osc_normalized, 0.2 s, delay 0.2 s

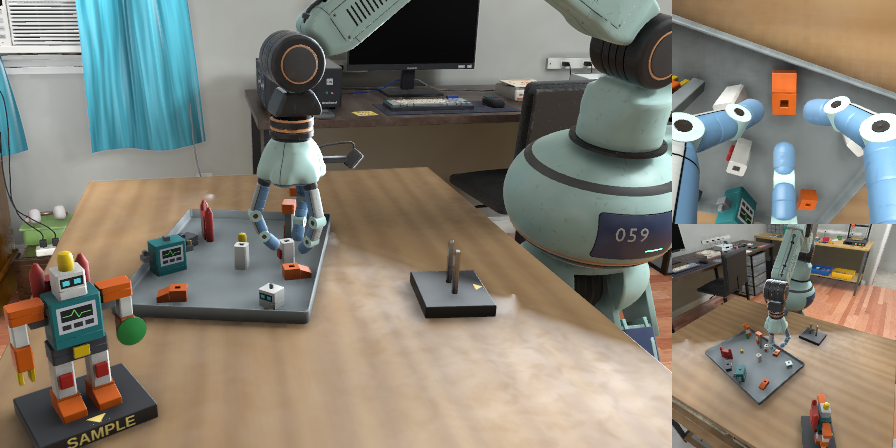R 148 -599 65, -2 -1 -100, 92 -40 -1, 34, tips 0 -25 147, 22 12 147, -22 13 147. Base. Camera 1053 -667 423, -93 14 -35, 14 99 1

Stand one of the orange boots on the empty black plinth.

[0.001, -0.001, -0.095, 0.000, 0.000, 0.000, 0.51, 0.000, 0.000, 0.000, 0.000, 0.000, 0.000, 0.000, 0.000, 0.000, 0.000, 0.000, 0.000]
